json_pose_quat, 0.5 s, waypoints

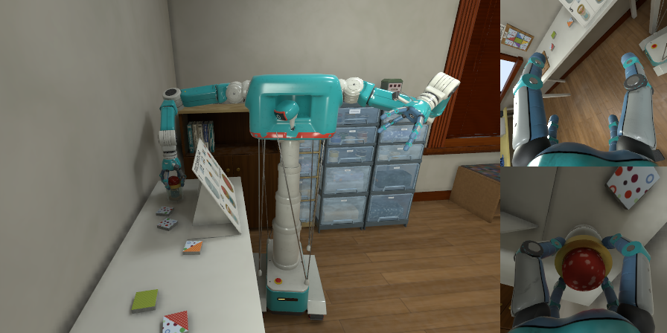R 294 -544 77, 1 0 -100, -17 -98 0, 68, tips 0 -42 122, 42 0 122, 0 39 122, -39 0 122. L 482 304 358, 27 -70 -67, -96 -27 -10, 126, tips 0 73 123, 73 0 123, 0 -73 123, -73 0 123. Base. Camera 1360 -108 562, -93 -7 -35, -7 100 -2
{"right": {"position": [0.294, -0.544, 0.077], "rotation": [0.001, -0.996, 0.087, -0.003], "gripper": 0.068, "thumb": [0.000, -0.042, 0.122], "index": [0.042, 0.000, 0.122], "middle": [0.000, 0.039, 0.122], "ring": [-0.039, 0.000, 0.122]}, "left": {"position": [0.482, 0.304, 0.358], "rotation": [0.208, 0.716, -0.567, 0.350], "gripper": 0.126, "thumb": [0.000, 0.073, 0.123], "index": [0.073, 0.000, 0.123], "middle": [0.000, -0.073, 0.123], "ring": [-0.073, 0.000, 0.123]}, "base": [0.000, 0.000, 0.000]}

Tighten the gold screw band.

{"right": {"position": [0.295, -0.546, 0.075], "rotation": [0.001, -0.996, 0.086, -0.003], "gripper": 0.053, "thumb": [0.000, -0.009, 0.111], "index": [-0.002, 0.000, 0.103], "middle": [0.000, -0.002, 0.103], "ring": [0.003, 0.000, 0.103]}, "left": {"position": [0.484, 0.301, 0.358], "rotation": [0.208, 0.717, -0.567, 0.349]}}
